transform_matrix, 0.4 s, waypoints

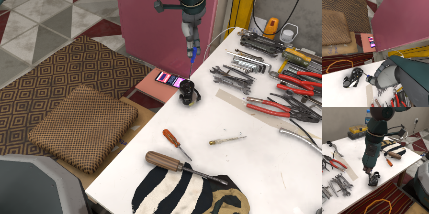R 675 -254 551, -30 -43 -85, 76 43 -48, 0, tips 28 42 123, 18 60 107, 4 48 121. Camera 80 -556 1086, 53 37 -76, 58 -82 0
matrix: -0.573 0.763 -0.298 0.675 0.795 0.430 -0.428 -0.254 -0.199 -0.482 -0.853 0.551; gripper: 0.000; thumb: 0.028 0.042 0.123; index: 0.018 0.060 0.107; middle: 0.004 0.048 0.121

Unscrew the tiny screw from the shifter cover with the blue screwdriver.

matrix: -0.540 0.783 -0.309 0.674 0.818 0.401 -0.412 -0.254 -0.199 -0.476 -0.857 0.547; thumb: 0.021 0.045 0.123; index: 0.018 0.059 0.107; middle: 0.004 0.047 0.120
